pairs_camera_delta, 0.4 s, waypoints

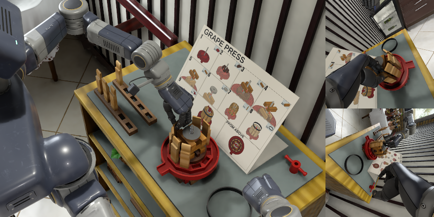R 253 227 1009, 46 29 84, -59 -60 54, 29, tips 15 16 125, 15 77 125, 6 43 74, -10 41 66, -21 39 60. L 44 45 1265, 3 67 74, -80 -43 42, 3, tips 14 -36 124, 24 -54 125, 6 -54 126, -10 -43 56, -22 -42 51. Base. Camera 1143, 0 -66 -75

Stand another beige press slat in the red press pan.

R: position x=+0 y=+0 z=+0 grip=+1 thumb thumb_x=+0 thumb_y=+0 thumb_z=+0 index index_x=+0 index_y=-1 index_z=+0 middle middle_x=+0 middle_y=+0 middle_z=-1 ring ring_x=+0 ring_y=+0 ring_z=-1 little little_x=+0 little_y=+0 little_z=+0 | L: position x=+0 y=-10 z=-10 rotation rx=+0.0 ry=+0.0 rz=+0.1 grip=+12 thumb thumb_x=+0 thumb_y=+7 thumb_z=+0 index index_x=+0 index_y=-8 index_z=+0 middle middle_x=+0 middle_y=-8 middle_z=+0 ring ring_x=+0 ring_y=+0 ring_z=+1 little little_x=+0 little_y=+0 little_z=+0 | base forward=+0 left=+0 turn_left=+0.0
